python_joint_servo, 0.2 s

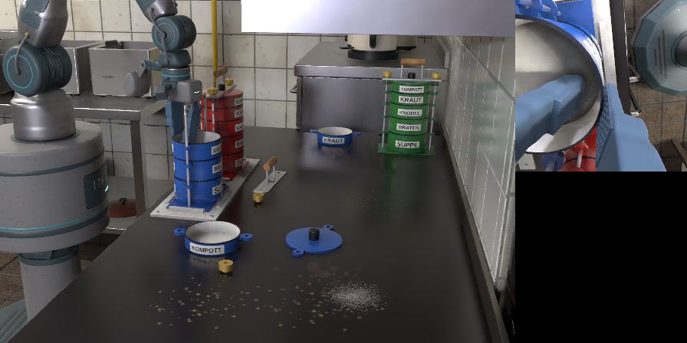R joints 18 16 127 0 37 -78, 419 -124 132, 0 0 -100, -87 49 0, 18. Torso joints 19. Base. Camera 770 -1426 505, -12 94 -32, 99 13 0
arm.servo_j([0.308, 0.283, 2.220, -0.002, 0.638, -1.370])
arm.gripper.move(0.018)
torso.move(0.019)
base.move(0.000, 0.000, 0.000)

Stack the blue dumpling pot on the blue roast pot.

pass
